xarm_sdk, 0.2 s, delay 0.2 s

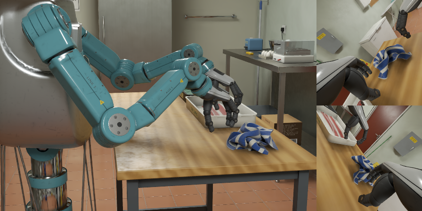R 539 -117 90, 13 3 -99, 93 34 13, 50, tips 15 14 124, 21 79 125, 4 79 125. L 616 92 102, 12 -5 -99, -88 47 -13, 49, tips 15 -15 125, 21 -79 125, 4 -79 126. Base. Camera 176 -1413 437, 13 97 -21, 99 -13 -1
right.set_servo_cartesian([539.1, -117.0, 89.6, 172.3, 1.2, 110.1])
right.set_gripper_position(442)
right.move_thumb(14.6, 14.3, 124.4)
right.move_index(21.1, 79.1, 125.1)
right.move_middle(4.1, 79.4, 125.4)
left.set_servo_cartesian([616.3, 91.6, 102.4, -172.4, 0.7, -117.9])
left.set_gripper_position(435)
left.move_thumb(15.0, -14.7, 124.8)
left.move_index(21.1, -78.8, 125.3)
left.move_middle(4.1, -78.9, 125.8)
base.move(0.0, 0.0, 0.0)

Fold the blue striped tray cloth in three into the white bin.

right.set_servo_cartesian([550.5, -113.1, 49.6, 180.9, 0.3, 118.7])
right.set_gripper_position(445)
right.move_thumb(14.8, 13.8, 124.4)
right.move_index(21.0, 79.4, 125.1)
right.move_middle(4.1, 79.5, 125.4)
left.set_servo_cartesian([645.4, 78.3, 52.1, -180.8, 0.1, -124.2])
left.set_gripper_position(438)
left.move_thumb(15.1, -14.2, 124.8)
left.move_index(21.1, -79.1, 125.3)
left.move_middle(4.2, -79.1, 125.7)
base.move(-0.1, 0.1, 0.0)
